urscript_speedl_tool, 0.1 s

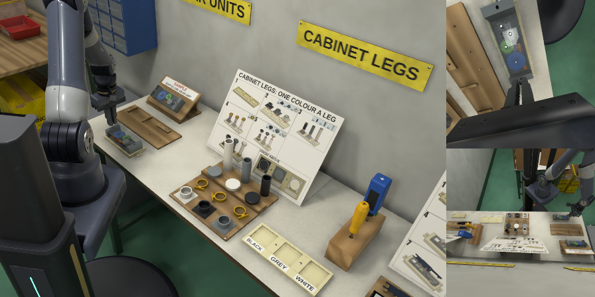R -372 810 1165, 0 100 -1, -70 0 -72, 8. Base. Camera 877, 3 62 78, 100 -4 0

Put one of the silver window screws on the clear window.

speedl(in_tool([0.000, 0.003, 0.009, 0.00, 0.00, 0.00]), a=5)
rq_move(255)
set_base([0.000, 0.000, 0.00])
